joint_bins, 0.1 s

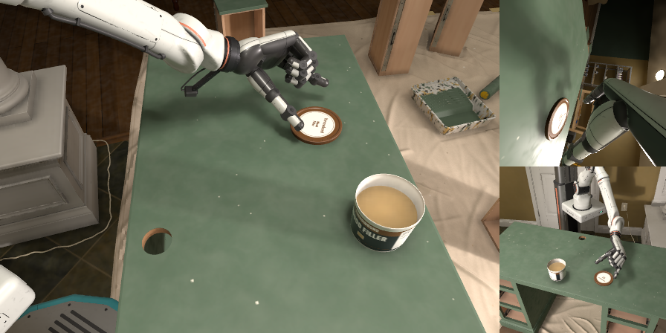R joints 15 39 95 72 -35 -104, 760 -336 845, 4 -83 -56, 100 5 0, 90, tips 21 -11 177, 21 139 179, 9 62 105, -14 57 94, -31 56 84. Torso joints 428. Camera 151 -553 1388, 55 34 -77, 49 -87 -4

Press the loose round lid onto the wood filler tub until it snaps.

129 134 127 120 127 136 169 128 128 128 128 128 128 128 128 128 128 128 128 128 128 128 128
